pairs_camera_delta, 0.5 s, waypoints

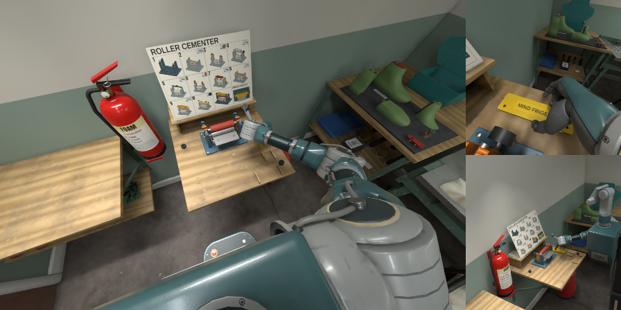R 137 -136 825, -13 4 99, 94 -30 14, 39, tips 15 10 124, 15 83 125, 6 44 74, -10 40 66, -21 39 59. Base. Head -19 59. Camera 689, 0 -51 -86

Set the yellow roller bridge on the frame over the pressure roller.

position x=-2 y=+11 z=+35 grip=+2 thumb thumb_x=+0 thumb_y=-1 thumb_z=+0 index index_x=+0 index_y=+2 index_z=+0 middle middle_x=+0 middle_y=+0 middle_z=+0 ring ring_x=+0 ring_y=+0 ring_z=+0 little little_x=+0 little_y=+0 little_z=+1 | base forward=+0 left=+0 turn_left=+0.0
